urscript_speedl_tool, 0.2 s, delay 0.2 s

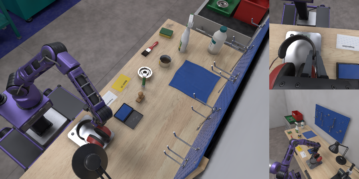R -188 1104 484, -31 92 23, 59 0 81, 10. Camera 1174, 3 84 54, 100 -3 0

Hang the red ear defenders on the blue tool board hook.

speedl(in_tool([0.029, 0.040, -0.170, -0.07, -0.47, 0.73]), a=5)
rq_move(250)
